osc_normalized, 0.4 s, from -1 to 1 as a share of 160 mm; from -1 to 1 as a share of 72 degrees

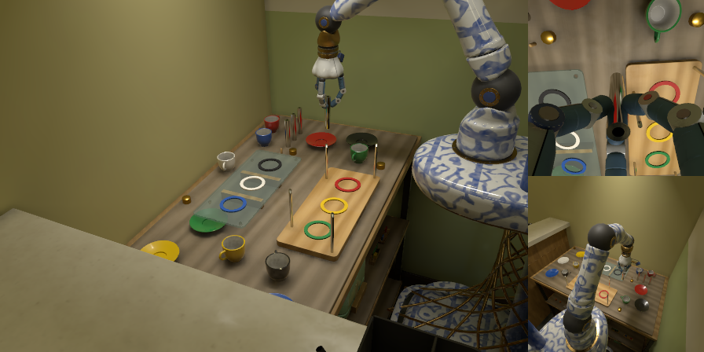R 516 -31 245, 1 0 -100, -83 56 -1, 11, tips 0 -12 146, 13 7 146, -11 7 145. Base. Camera 36 1235 839, 42 -74 -53, -89 -46 -7

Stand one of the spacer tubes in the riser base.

[-0.578, 0.122, 0.142, 0.000, 0.000, 0.000, 1.00, 0.000, 0.000, 0.000, 0.000, 0.000, 0.000, 0.000, 0.000, 0.000, 0.000, 0.000, 0.000]
